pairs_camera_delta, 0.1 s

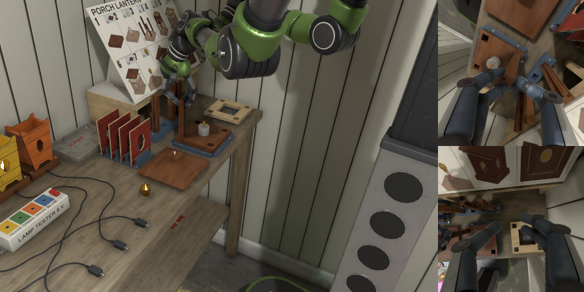R -40 -303 1260, -44 64 64, 44 -47 77, 32, tips 0 -25 145, 12 24 147, -12 24 147. L -116 -139 1148, 10 81 58, -99 4 10, 4, tips 0 12 144, 12 -18 147, -12 1 144. Base. Camera 668, 6 -83 -55

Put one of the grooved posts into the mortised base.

R: position x=+0 y=+0 z=+0 grip=+1 thumb thumb_x=+0 thumb_y=+0 thumb_z=+0 index index_x=+0 index_y=+0 index_z=+0 middle middle_x=+0 middle_y=+0 middle_z=+0 | L: position x=+0 y=+1 z=+0 rotation rx=+0.1 ry=+0.0 rz=+0.0 grip=+9 thumb thumb_x=+0 thumb_y=+6 thumb_z=+0 index index_x=+0 index_y=-5 index_z=-1 middle middle_x=+0 middle_y=-10 middle_z=+1 | base forward=+0 left=+0 turn_left=+0.0
